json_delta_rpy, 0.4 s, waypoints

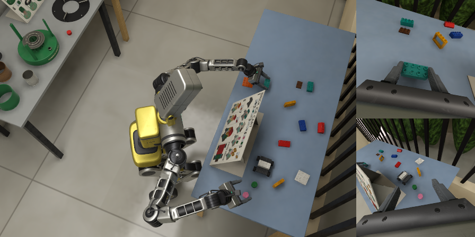R 334 -436 257, 79 21 -57, 26 -97 0, 82. L 672 222 40, 71 -40 -58, -49 -87 0, 62. Base. Camera 33 -772 1914, 3 42 -91, 98 -17 -4

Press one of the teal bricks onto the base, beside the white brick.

{"left": {"position": {"x": 0.0, "y": 0.3, "z": 81.1}, "grip": 0.48}, "base": {"forward": -0.2, "left": 0.0, "turn_left": 0.0}}
